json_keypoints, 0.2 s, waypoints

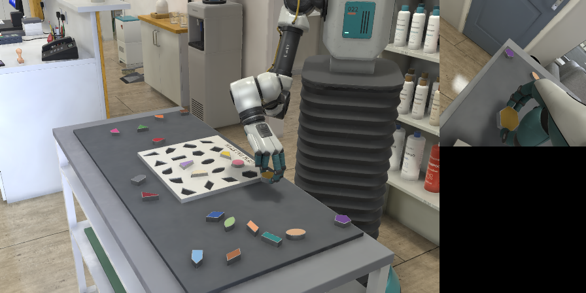R 487 -204 864, 1 0 -100, 74 68 0, 35, tips 15 22 124, 23 72 125, 6 71 125, -9 41 57, -21 41 52. Base. Camera 1567 -83 1426, -89 -21 -41, -23 97 0
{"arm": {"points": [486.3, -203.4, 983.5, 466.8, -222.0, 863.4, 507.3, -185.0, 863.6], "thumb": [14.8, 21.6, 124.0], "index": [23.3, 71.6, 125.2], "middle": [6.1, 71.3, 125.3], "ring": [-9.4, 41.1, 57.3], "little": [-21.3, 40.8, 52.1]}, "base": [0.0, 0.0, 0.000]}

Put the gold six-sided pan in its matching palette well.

{"arm": {"points": [448.3, -242.1, 989.4, 434.2, -255.6, 869.3, 463.6, -228.4, 869.5], "thumb": [15.3, 35.4, 121.1], "index": [22.7, 65.1, 124.1], "middle": [5.9, 63.5, 123.2], "ring": [-10.0, 41.7, 56.6], "little": [-21.0, 40.9, 52.0]}, "base": [0.0, 0.0, 0.001]}
